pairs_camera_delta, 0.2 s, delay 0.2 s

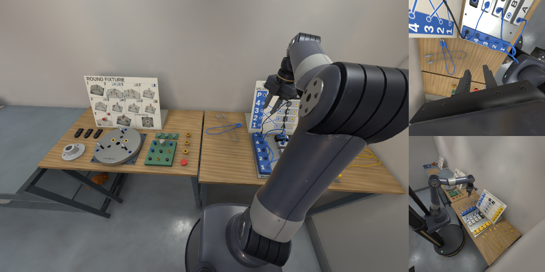R 273 -116 588, -12 68 72, 53 66 -54, 30. Base. Camera 662, 0 -63 -78

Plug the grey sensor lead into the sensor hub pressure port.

position x=-48 y=-16 z=+68 rotation rx=-3.3 ry=+7.7 rz=+30.0 | base forward=+0 left=+0 turn_left=+0.0
